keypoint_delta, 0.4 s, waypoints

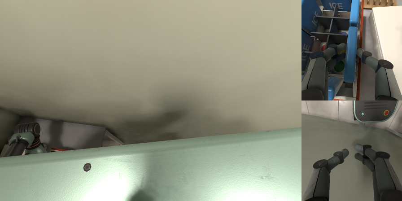R 225 832 93, -2 99 15, -99 0 -10, 12, tips 0 -15 146, 12 14 147, -12 14 147. L -569 763 -22, -3 73 -68, -100 5 9, 21, tips 0 19 145, 12 -19 146, -12 -19 146. Base. Camera 1668, 0 90 44, 100 0 0

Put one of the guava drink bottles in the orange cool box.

R500500500504500500495500499t500500500i500500500m500500500 L505458515476501503520498497t500512500i500489500m500489500 B500500500
